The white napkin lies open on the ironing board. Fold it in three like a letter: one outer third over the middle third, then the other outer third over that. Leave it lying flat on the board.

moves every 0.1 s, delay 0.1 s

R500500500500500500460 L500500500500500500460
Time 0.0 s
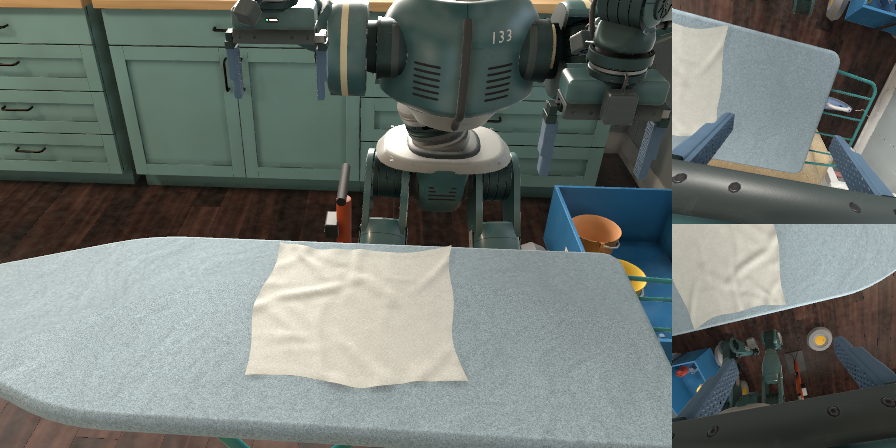C533 R484588468501600500400501508110e453540537 L584598428499600500600501492110e639556478

R500507498499502501460e496504499 L494505504499497499460
R500518496496504502460e490510497 L486512509496493498460
R500529493495505502460e489512497 L477519515495490498460
R501538491494506502460 L470526520495489498460
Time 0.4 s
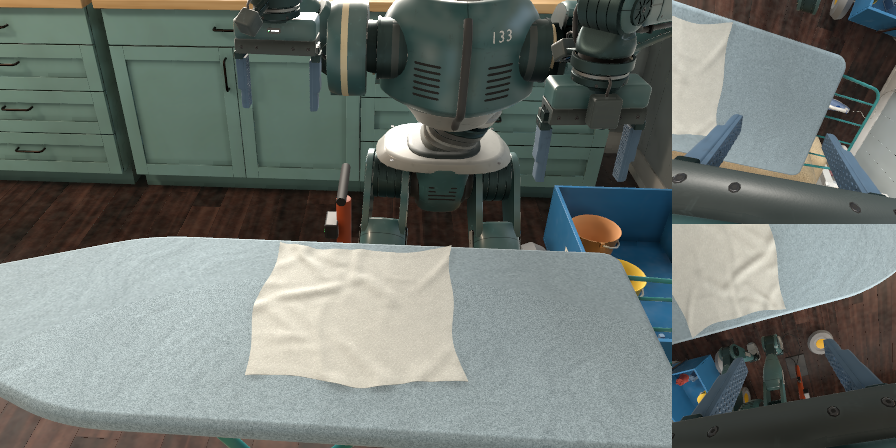C533 R484593467499600496401499512084e451542536 L580601431501600496600499499088e639555478

R501542490494507502460 L467530521494490498460
R500542490494506501462 L468531520494490498460
R500543490494506501500 L469534520495489498468
R501543491495506501500 L470536519495490499500e474498496
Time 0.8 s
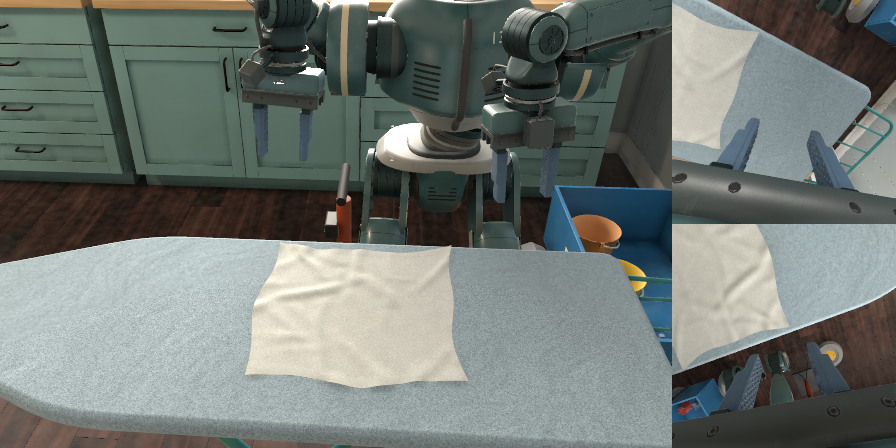C533 R484612463495599488403498522048e448546534 L566615441506599488599496516052e632554478

R501542491494506502500 L472537518494490499500
R501542491494506502500e501506484 L474538517494489499500
R501540491494505501500e496514483 L476537515494490500500
R500536492494505501500e497513484 L479533513494490500500
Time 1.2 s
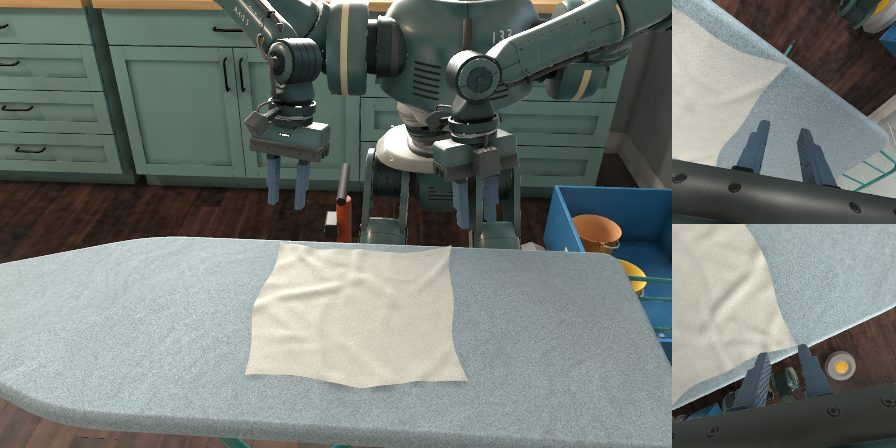C533 R484631459491598481405497531033e449548527 L554632449511598481595496532033e619554476

R500527494493506501500e498509488 L484526511493490500500
R501520496493506501500e496511491 L488520508493490500500
R501513498495504500500e496510494 L493512504495493500500
Re497505498 L497505501498497500500
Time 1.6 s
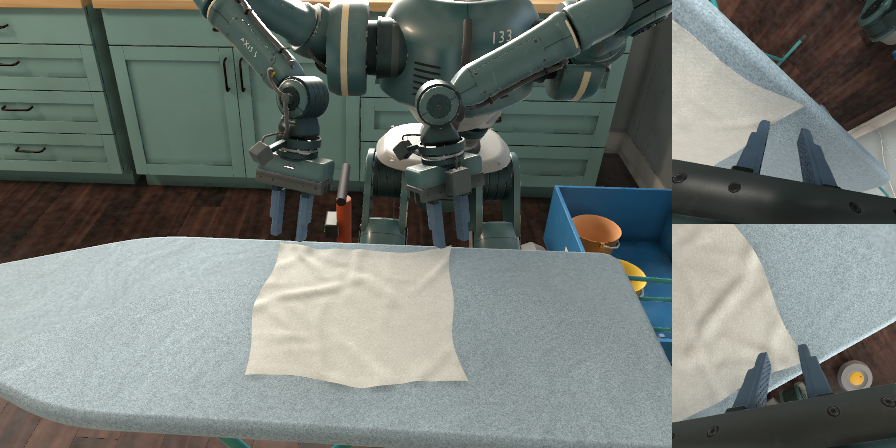C533 R484643457488595472408499539033e447553521 L547643453514595473589499546033e607556476

R500501500
hold
hold
hold
R500501500500501500500 L500501501
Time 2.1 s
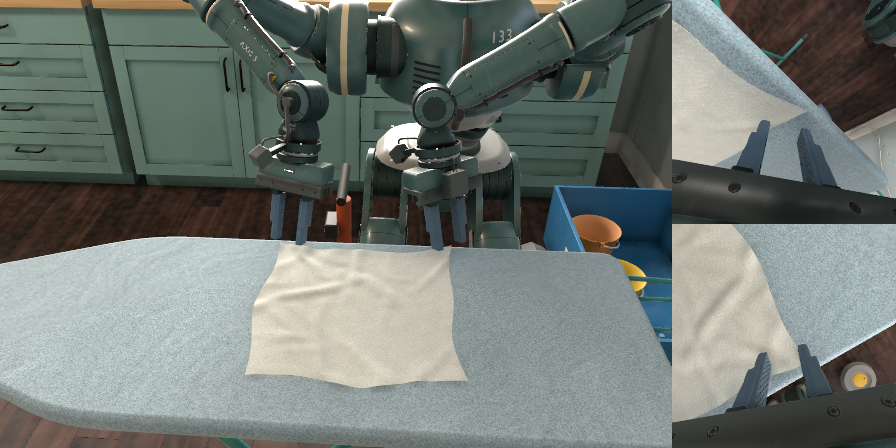C533 R484644456488595472408500540033e446555521 L547643453515595473588500547033e605556476

R498508501500504500500 L498507501
R497514502500506500500 L497512501500501500500
R498516502500507500500 L497512501
R499513501500507500500 L498508501500501500500
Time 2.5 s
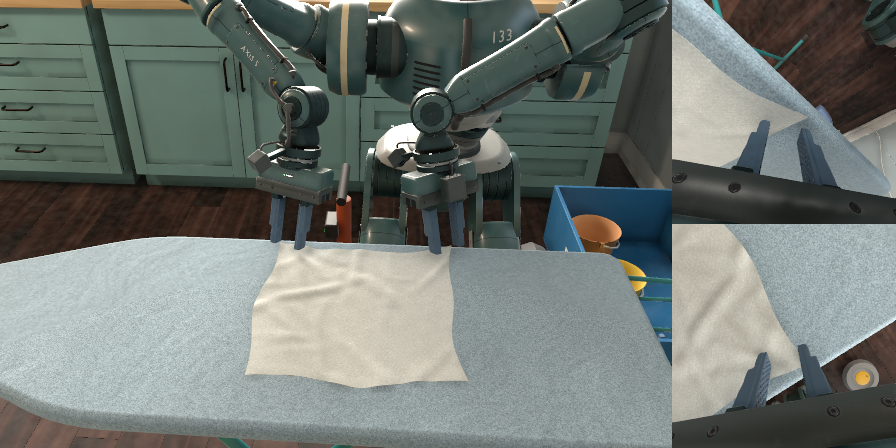C533 R484647457486595472410500545033e447555519 L546646454515595473588500547033e604558476

R499508500
R499507500 L500500500
R499505500 L500501499
R499504500 L500502499
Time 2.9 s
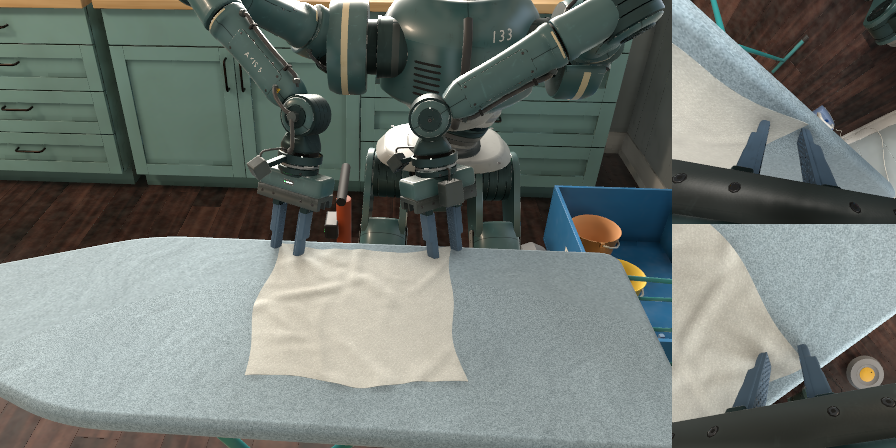C533 R484649457485595473413500550032e448556517 L546648454514595472589500546033e603559475

R499503500 L500502499
R500503500501501500490 L499503499501500500490
R501503499501501500490 L498503498
R502503498501500500490 L497503497500500500490
R502503498500500500493 L497502498500500500490
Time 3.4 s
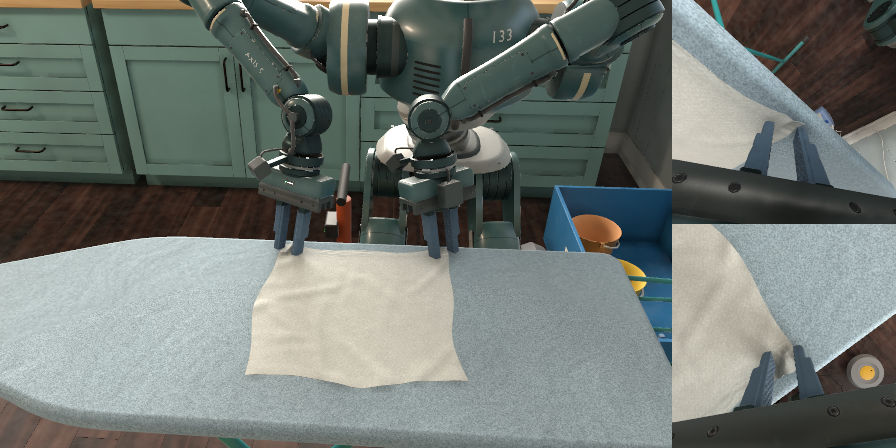C533 R484649457485595473414500551023e448555516 L545648454514595473589500546023e603559475

R503503498500500500490 L496503497500500500490
R504503498 L496503498500500500494
R504503497501500500495 L496503497500500500493
R504503497500500500495 L496503497
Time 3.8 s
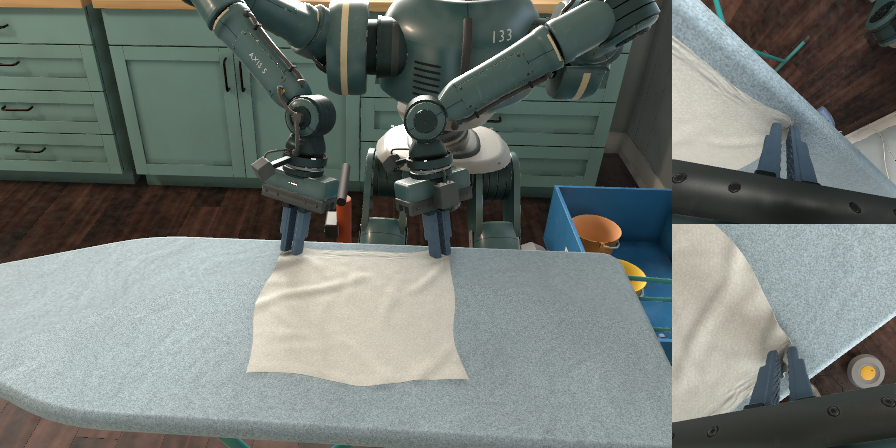C533 R486649456484595473414500551007e449555515 L543648453514595473589500546004e601560475

R503502498 L496503498
L497502498500501500495
R501503499
hold
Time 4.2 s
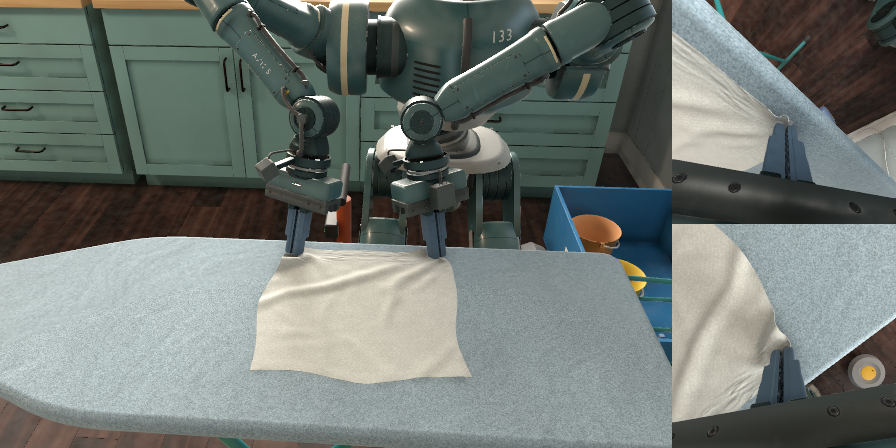C533 R487649455484595473414500551002e451555514 L542648452514595473589500546002e600560475

hold
R496499509e486510511 L495498509
R491494520e476514524 L490493521
R485490530 L486490531
R485489534 L485490534
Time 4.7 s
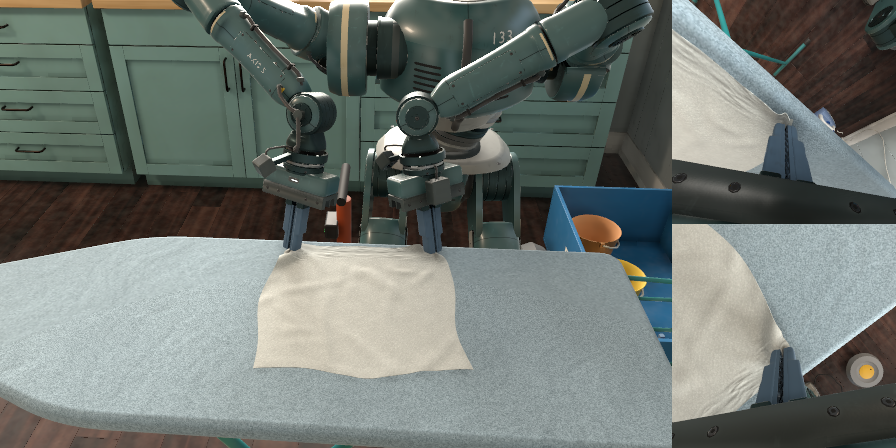C533 R485648460484595473414500551002e445558519 L540647456514595473589500545002e599559476

R489493528 L488493527
R492496517501501499500 L492495516501498501500
R495493503500507493500 L496494503502492507500
R498489493499514485500 L500491493504486515500
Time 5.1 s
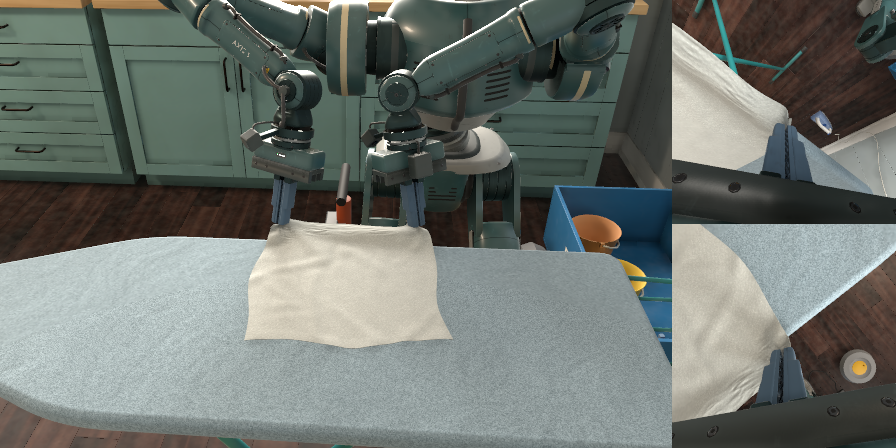C533 R480644471485595473414501551002e437562533 L535643468514595473588500547002e594556480

R500487488499521478500 L501488489507480521500
R501485486500526473500 L500486488510474526500e545500491
R501485485501527470500 L499486488512472527500
R502486485503527469500 L500487487514472526500
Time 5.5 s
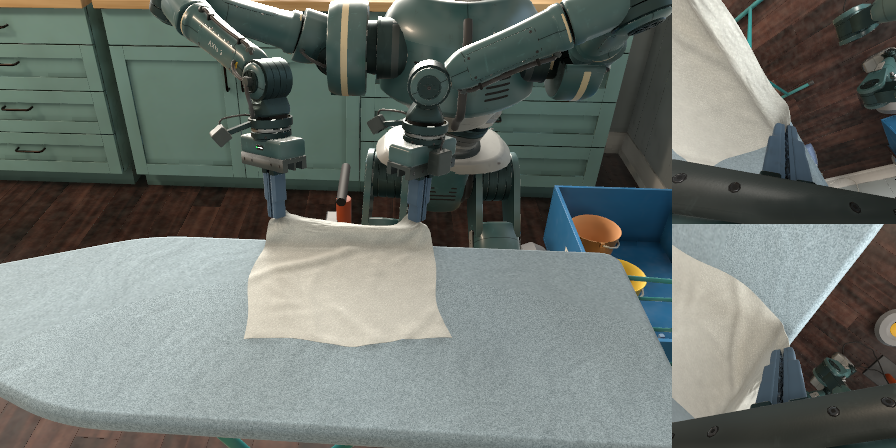C533 R479638467507596473437526574002e432572542 L535638464491598484568518572002e609556476

R502488483507527470500 L500489487517473524500
R501490481509526471500 L500491485518473522500
R500494481511524472500 L500495483520474520500
R499498480513524473500 L500497482521475519500
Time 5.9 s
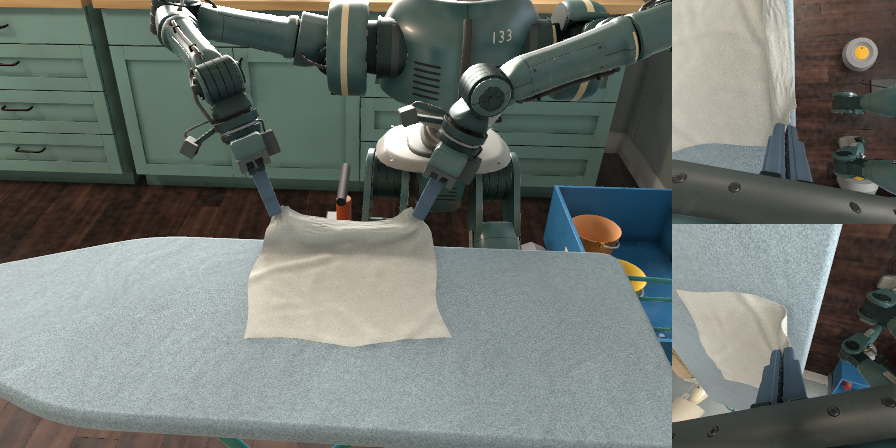C533 R480633459539587471488536592002e429580545 L535633458459591498525513596002e628562472

R500503479515523476500 L501502482522476515500
R500508480516523478500 L501507483524476512500
R500512482517523481500 L500511484524478508500
R500515484519523484500 L499514486524478504500
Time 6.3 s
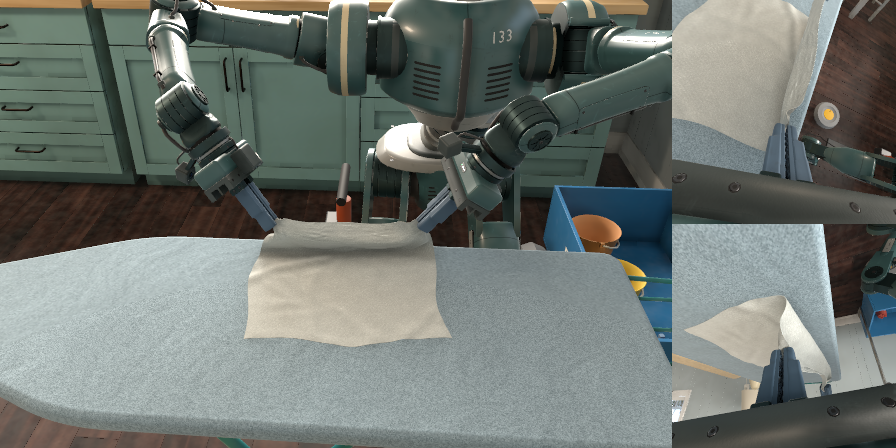C533 R479634450560575470533511594002e430578539 L535633450438578508487480597002e639575469

R500516485519522488500 L499515487524478500500
R500516486520522491500e505499482 L499515487523479496500e488504496
R500515487519522495500e505499484 L499513488521480492500
R500513489518522499500 L499511490519480489500
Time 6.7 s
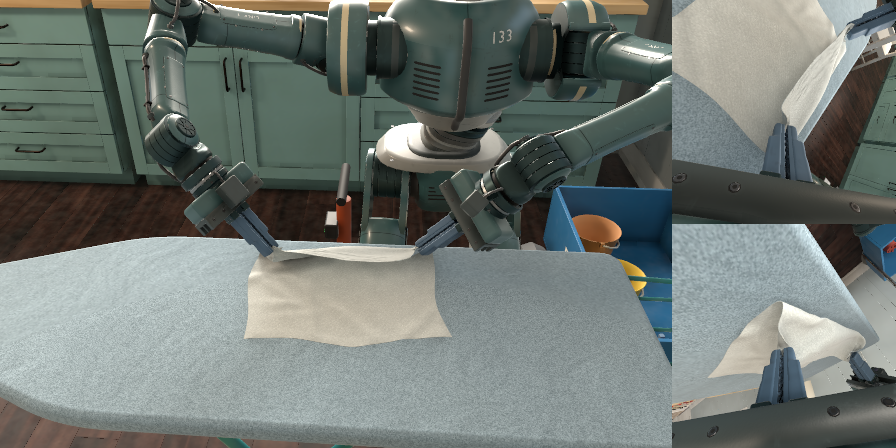C533 R479641443564571470562475575002e433577530 L535640444434573514458447574002e637581467

R500510491515520501500 L500509491515483488500
R500508492512516502500 L500507493512486489500
R500505496507509501500 L499504496506492494500
hold
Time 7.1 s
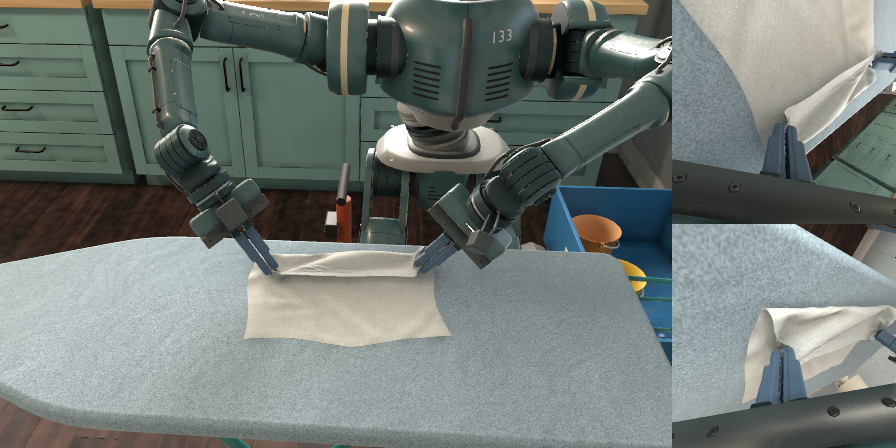C533 R479646439556577470580460545002e437572523 L534644440443580517432442545002e628578466

hold
L500500500500500500500
hold
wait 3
R501500498499501508518 L499500498495499491518
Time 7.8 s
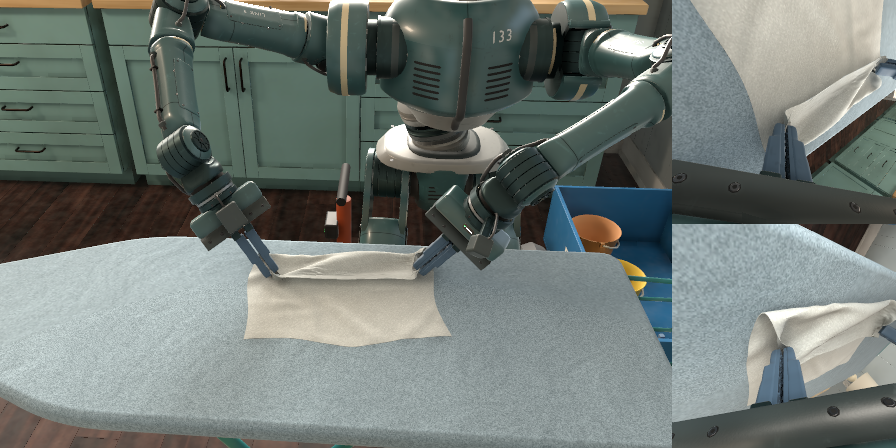C533 R479646439555578470581460543002e437571522 L534644440443581517430442543002e627577466

R502500495499503516531 L498500496490498482531
R503500494499504520500 L497501495486498476500
R502502493499504522500 L498504494484497473500
R501502493498504521500 L499505494485497475500
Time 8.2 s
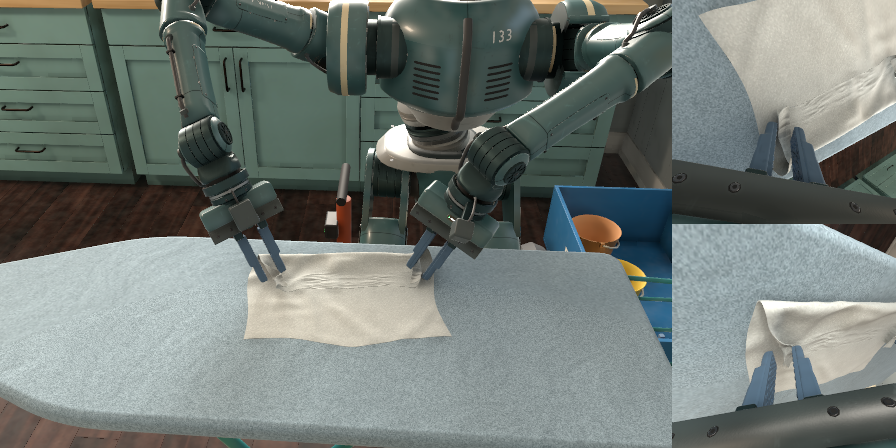C533 R480646437537587467589477540024e444561518 L533645438463593504419466548022e615567469

R499502495498503517500e539471483 L501504494487498480500e462491513
R493501495499502510500e516490492 L506503495493499489500e489502502
R487501495e497504499 L512502495e510504495
R481501494 L518501495e519501495
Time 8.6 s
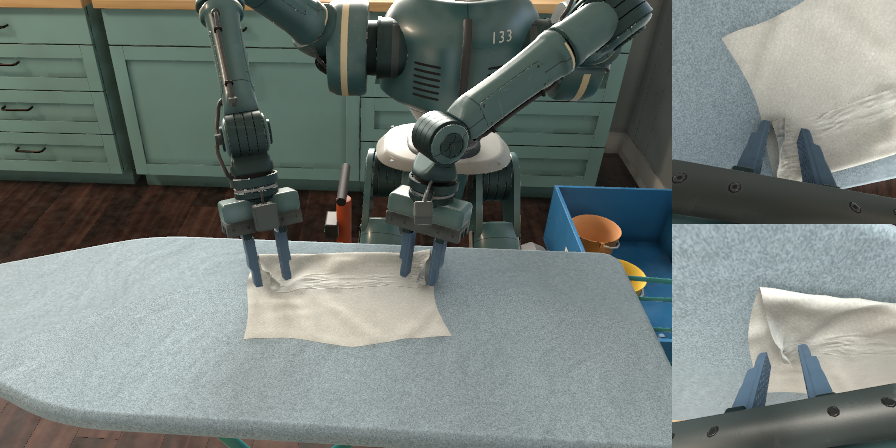C533 R479647434513593465593501536033e458549511 L534646436492599485412500548033e599561475

R478501494 L522500494
R476500493 L524500493
R477498492 L524498493
R480491489499499499500 L520490489499499500500
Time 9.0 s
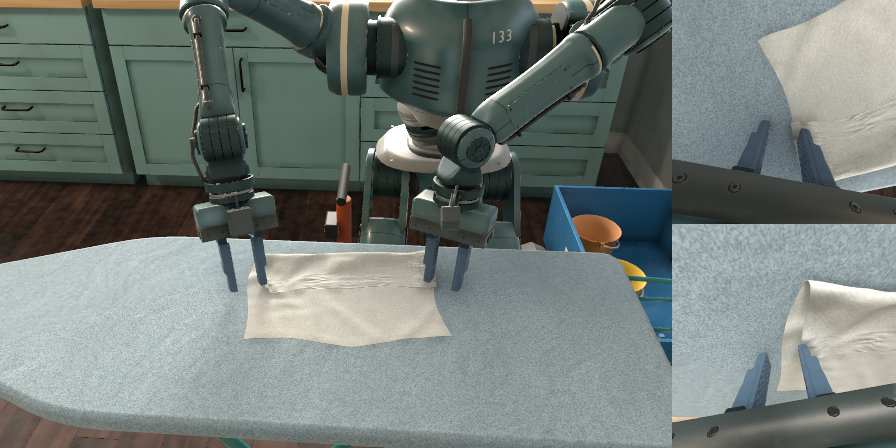C533 R469647432513593465593501536033e453553512 L543647433492599485412500548033e608561473

R487484485 L513483484498497501500
R502482481498499499500 L498482478498496501500
R516486478498499499500 L484486474498496501500
R519494477498498500500e507506485 L479495474498496501500
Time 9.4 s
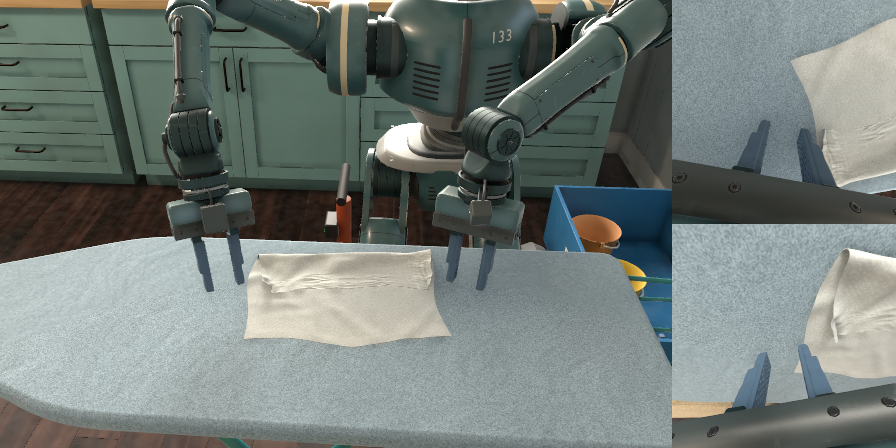C533 R464641425515592463593500537033e450557512 L548641426491598483411500545033e612560473

R518501480498498500500 L482502477498497501500
R514504484497499499500 L486504481498497501500
R511504488497499499500 L490504486497497501500e490516495
R505502494 L495503493498498500500
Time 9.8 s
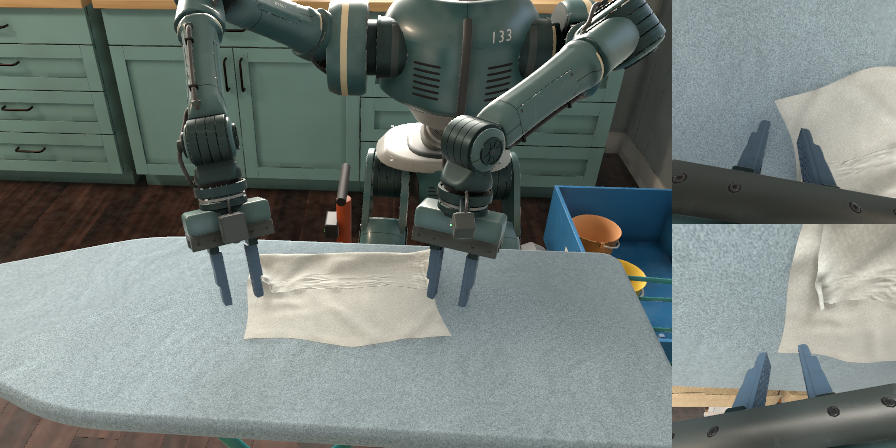C533 R472641416516590461592501540033e453559506 L540640416491597480408499540033e602567471

hold
hold
hold
R500502498 L500501498
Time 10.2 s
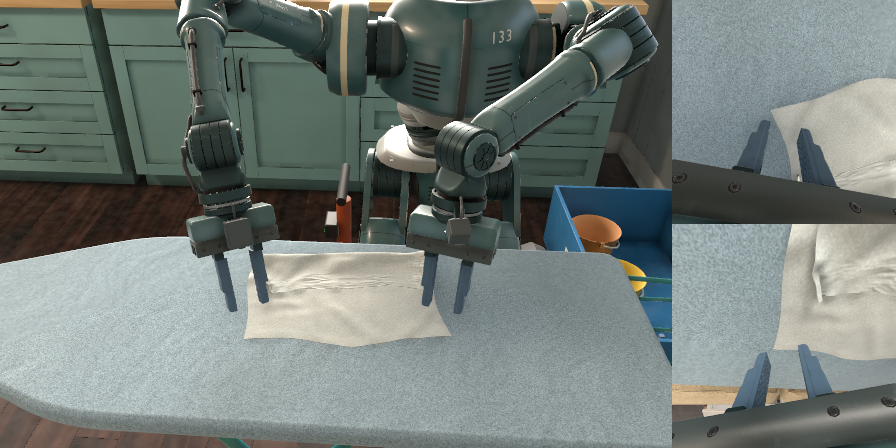C533 R473641415517590459592501540033e454560505 L538641414491597478408500538033e601570470

R506509490500500499500 L496508492
R512517483 L492516487
R510519485 L493519487
R506515491 L496516492
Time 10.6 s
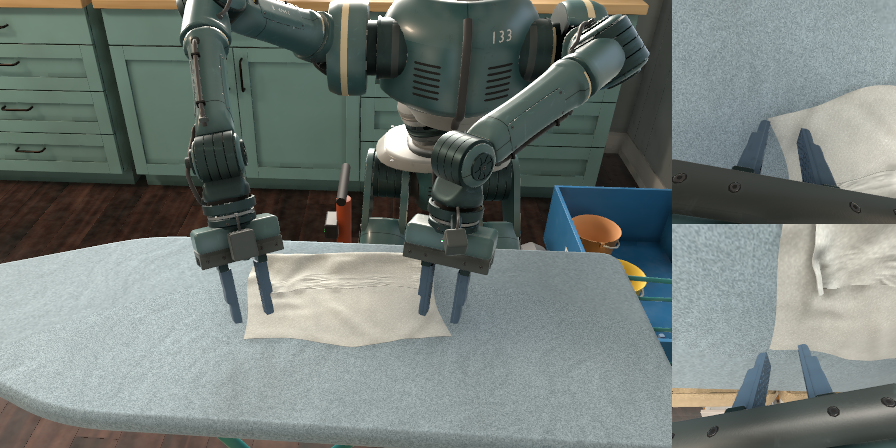C533 R476645411518590460592500540033e456563500 L537644411491597478408500538033e598574470

R503509496 L498509497
R501505499
R501506500 L500503499
R501505500501500500490 L499503499499500500490
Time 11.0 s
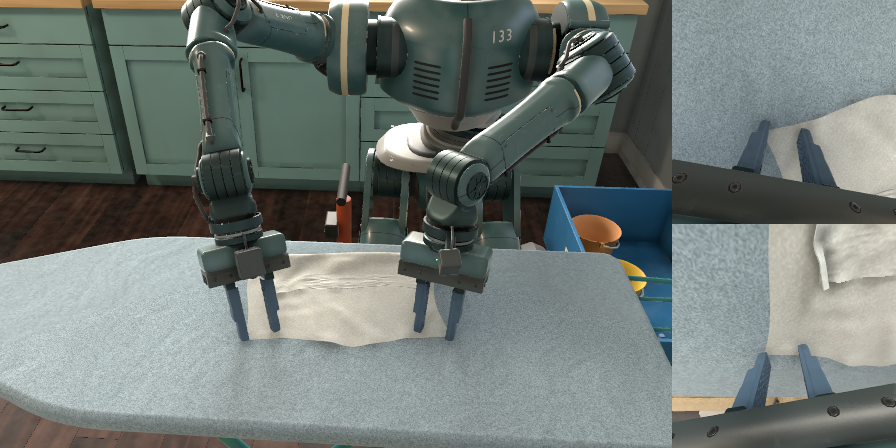C533 R477648408518590459592500540033e458565497 L536648409491597478408500538033e596579469

R502505500501500500490 L498504500500500500490
R504505501501500500490 L497504501500500500490
R505505502 L497504501500500500492
R506504503 L496504501500500500490
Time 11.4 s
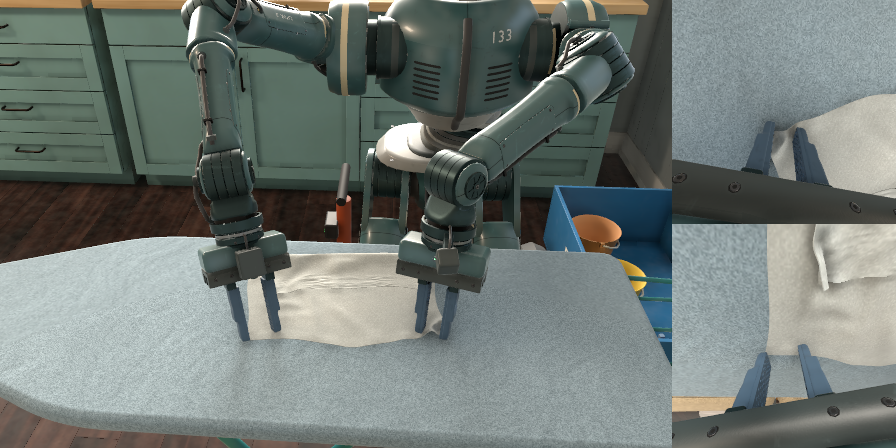C533 R478648408518590459592500540033e458565497 L535648409490597477408500538022e595578469

R505504503501500500490 L496504501500500500493
R504504502501500500490 L495504502501500500494
R504505502501500500490 L495504502
R503505502500500500493 L495504502500500500495
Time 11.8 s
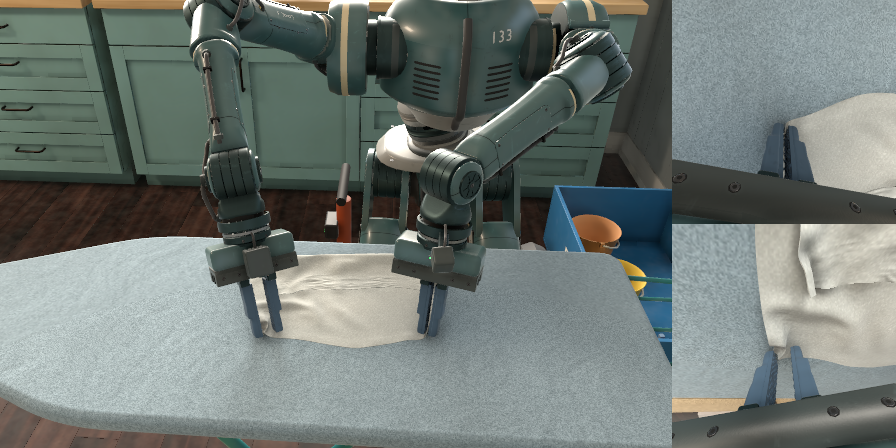C533 R480648409518590460592500540013e459564497 L533648410490597477408500538003e594579470

R502504502500500500494 L496504502500500500500
R500504501501500500500
R500504501501500500495 L498504501
hold
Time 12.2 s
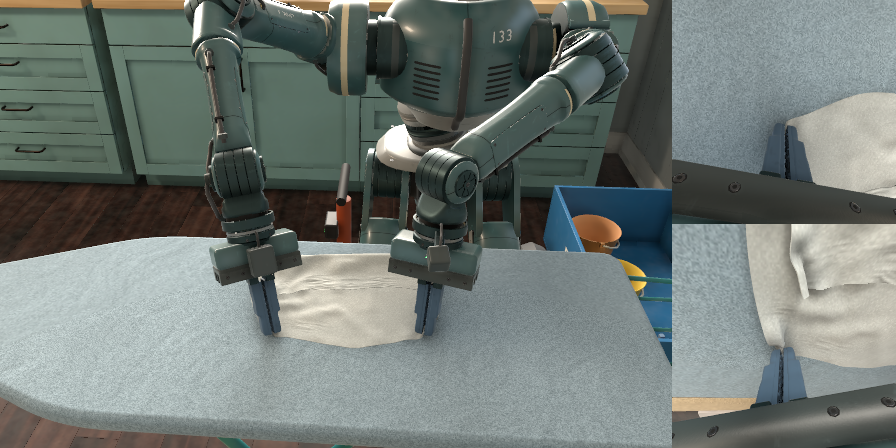C533 R481648409518589459592500540002e459564497 L532648410491597477407500538002e594579470

hold
R501497504500491501500 L497496504500510501500e510499497
R501490507498481502500 L496489507498521503500e522493495
R502482508494473502500 L497481508496528505500e530489495
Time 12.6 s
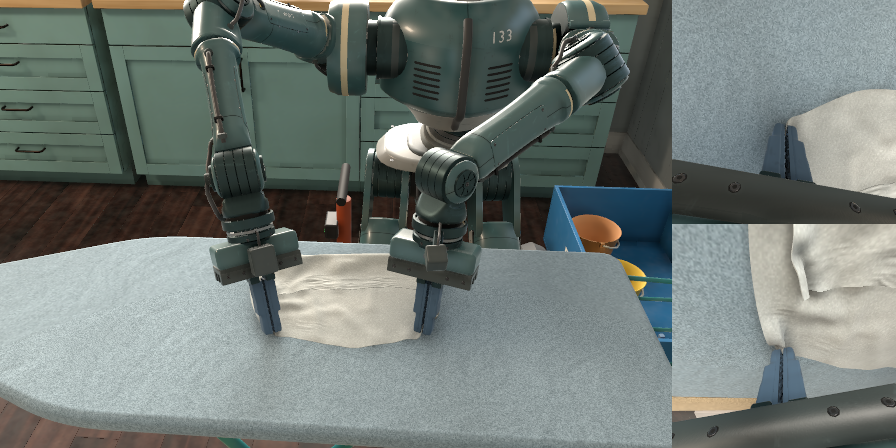C533 R482648410519590460589501545002e458564498 L532648411489597478410500544002e595579469

R503479510492467502500 L497478511494534506500
R502481512491466502500 L498480512491536506500
R500482514489465502500 L498481514489537507500
R501483517488465501500 L498481517488536506500
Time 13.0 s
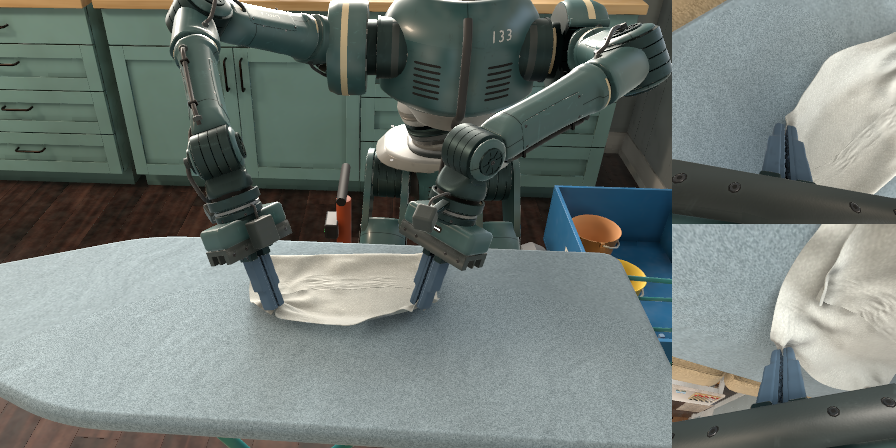C533 R483640414534586462560511579002e448569505 L531639415470593478441500581002e609574467

R501485519487466501500 L499484519486535506500
R500488520486467502500 L500487521484535505500
R499490521485468502500 L501490522483533504500
R499494523484468502500e489508516 L500494523482532503500
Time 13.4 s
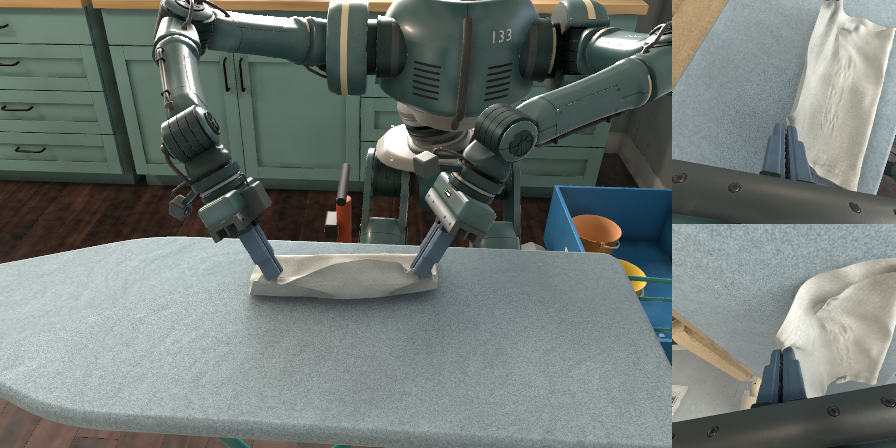C533 R483633422550580467513530594002e440575513 L530632423450584480491518598002e625575467

R499499523483469503500e490507516 L500499524481531502500
R499506522483469505500e492506513 L501506523479531500500
R499511520483470506500e494506510 L502512521479530498500
R498515519482470507500e496503507 L502516520479529496500
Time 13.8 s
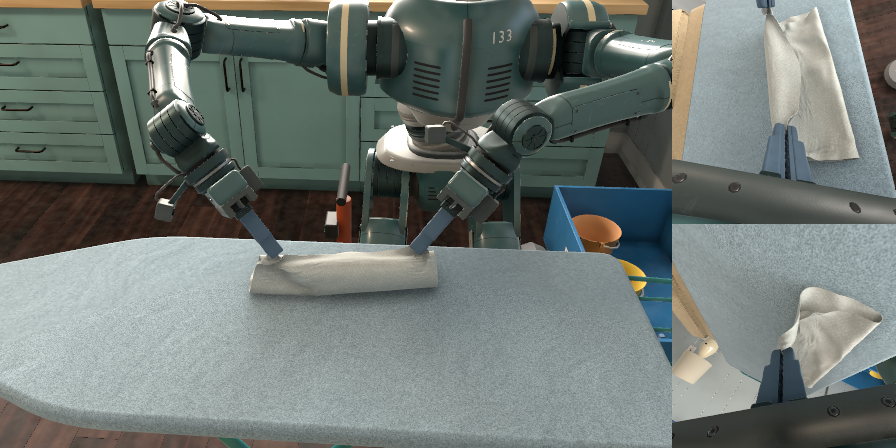C533 R482632433560576474468553579002e436579520 L531631434438577483534546582002e635578467

R497517517483470508500e497503506 L502517518479529494500
R498515515484471509500e499500502 L502516516480528491500
R498515513485473509500e499500502 L502515513481526490500
R498512510487476509500e500499501 L502513511484523490500
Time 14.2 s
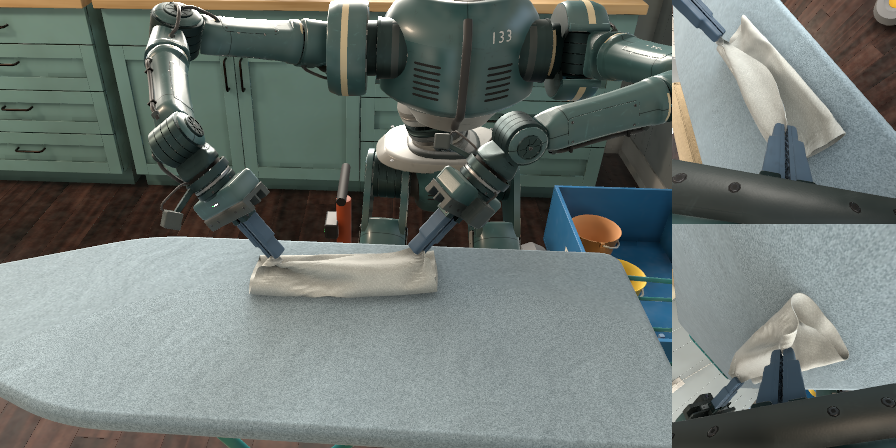C533 R482639440560577481433562541002e434580523 L532638442438577486567562541002e638582467

R497510508490481508500e502495499 L502510508488518492500
R499504504495489505500e502494499 L501505504493511495500
R500501501e501498499
R500501500500499500500e500499500 L500500500
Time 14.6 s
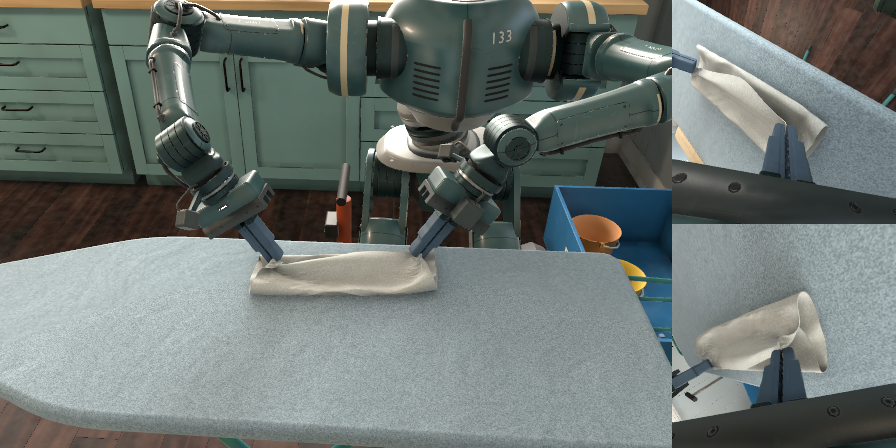C533 R481643444556581486419558511002e435579523 L533642445443581487581558509002e636582467

hold
hold
R500500500
R500500500500500502518 L500500500500500498518
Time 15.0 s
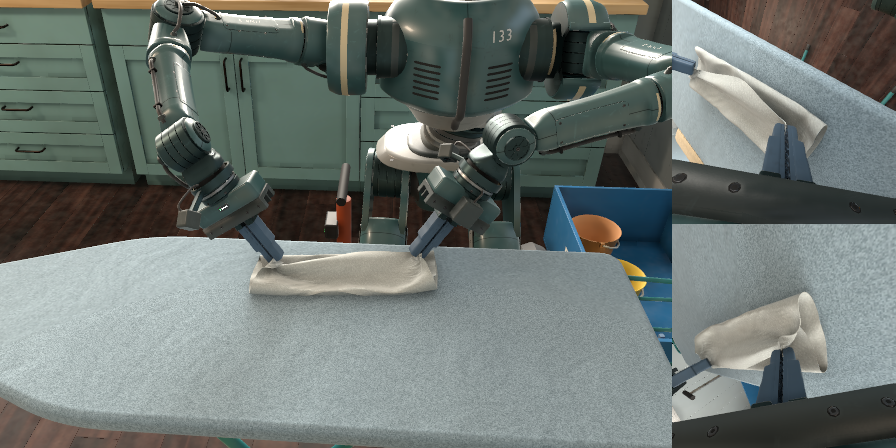C533 R481643444556581486419558511002e435578523 L533642445443581487581558509002e636581467

R500501499499501511500 L500501499498498489500
R501502498498502520528 L499502498495497480526
R501504497497503528500 L499505497494496472500
R501506497497504532500 L499507496494495468500
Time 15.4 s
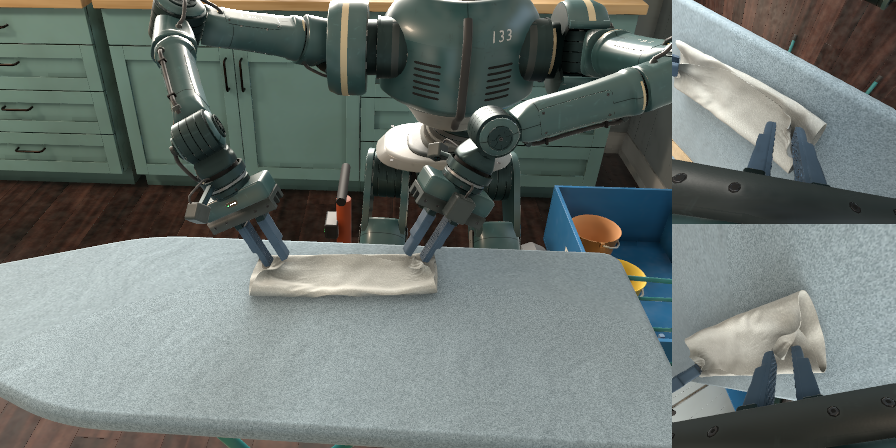C533 R481644443542589484411544511023e437574521 L533643445457589483589545509024e628576467

R499506497496503529500 L500507497493496470500e439483509
R497506498497503523500e525476483 L502506499494497476500e451490511
R492504501499502513500e509494493 L508504502497498486500
R487502503e494505505 L513503504
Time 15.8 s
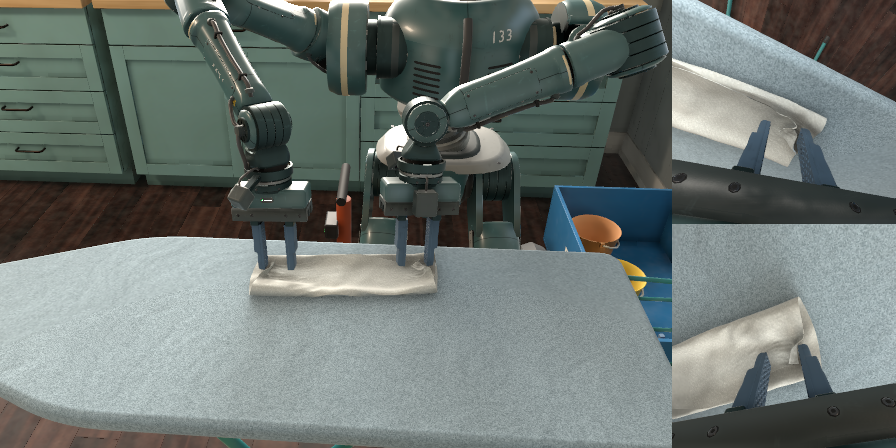C533 R481646443501598480401504515033e448559513 L533646444500596472599504512032e603569470

R482501506500500500500 L519501505
R478500507 L522500507
R476500507 L524499508
R475498508500500500540 L524497509500500500540
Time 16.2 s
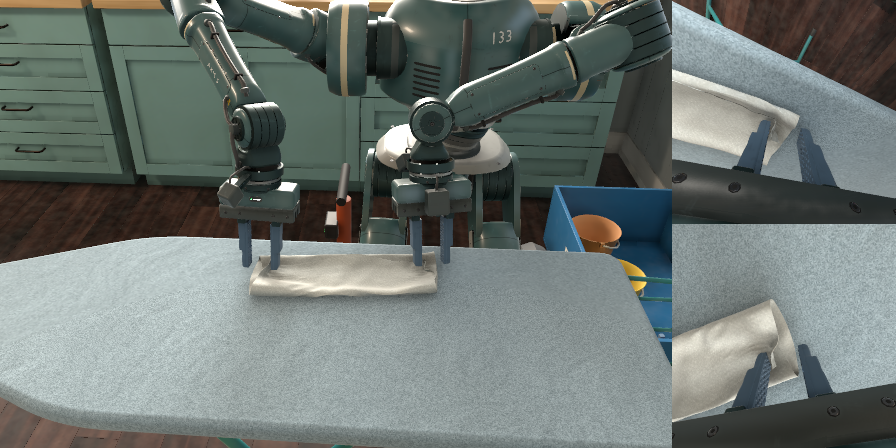C533 R473647445497598479401500515033e444561517 L540646446504596471599500513032e608567470

R478488512500500500540 L522488512500500500540
R482476514500500500540 L518476514500500500540
R486465511500500500533 L515465509500500500532
R488459506 L513459503e519479512
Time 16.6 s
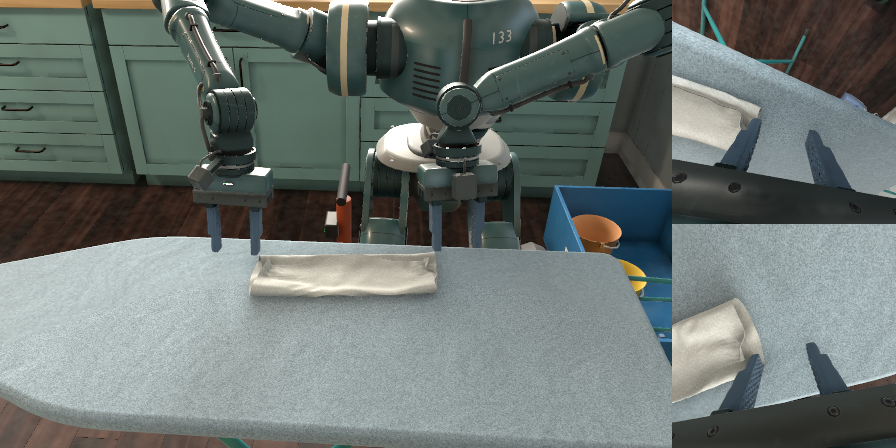C533 R464641450497598479401501515056e438564528 L550641451503596471599500513057e618561472

R490461503 L511461500e516481512
R491467503 L510467501
R493474503 L508474501
R495481502 L506481501
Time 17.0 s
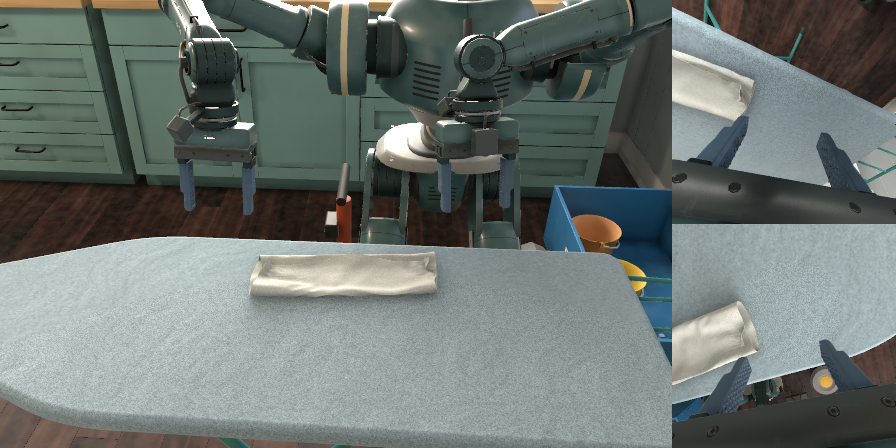C533 R459625452497598479401501515080e437562535 L555624452503596471599500513080e626553477

R497490501 L504490501
hold
hold
hold
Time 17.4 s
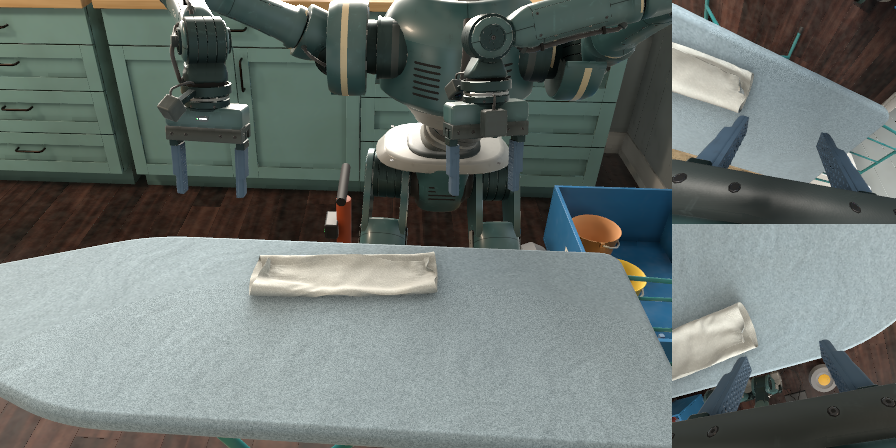C533 R457619453497598479401500515080e437561536 L557619452503596471599500513080e629551479

R500500500
hold
hold
hold
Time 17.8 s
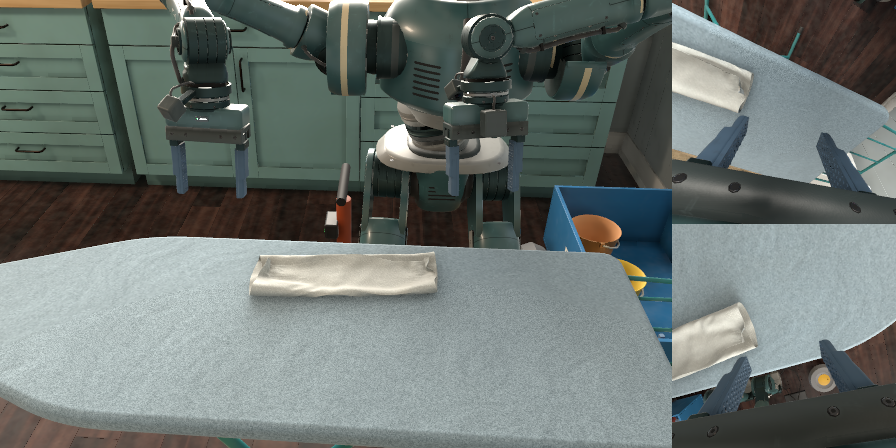C533 R457619453497598479401500515080e437561536 L557619452503596471599500513080e628551479

hold
hold
hold
hold
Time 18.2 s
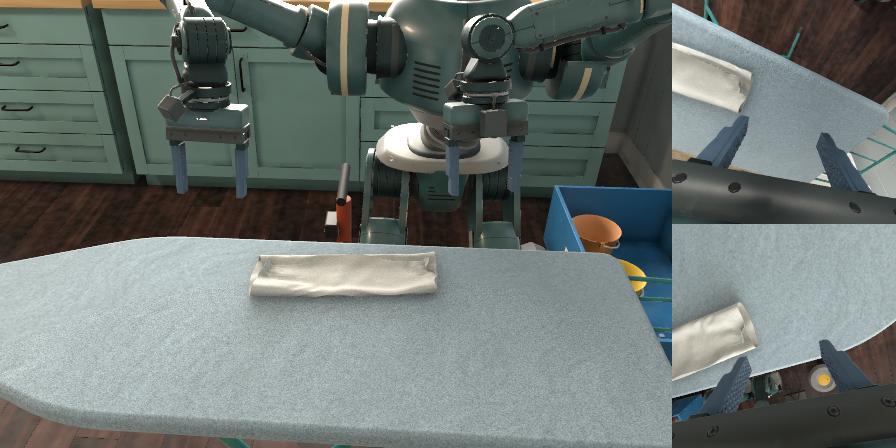C533 R457619453497598479401500515080e437561536 L557619452503596471599500513080e628551479

done
